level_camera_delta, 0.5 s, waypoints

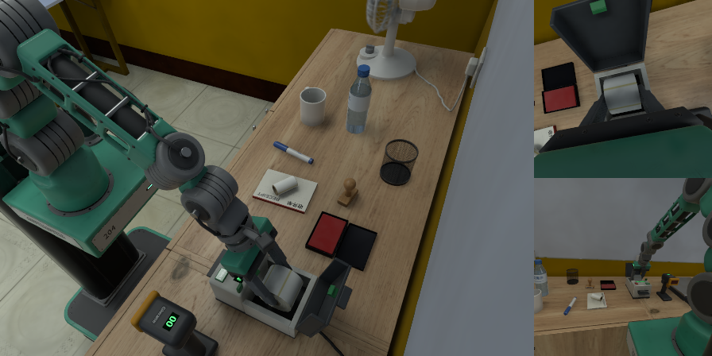R -30 711 321, 37 91 -19, -46 0 -89, 62. Camera 804, -5 76 64, 100 7 0

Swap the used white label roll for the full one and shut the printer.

R500524500500500500515
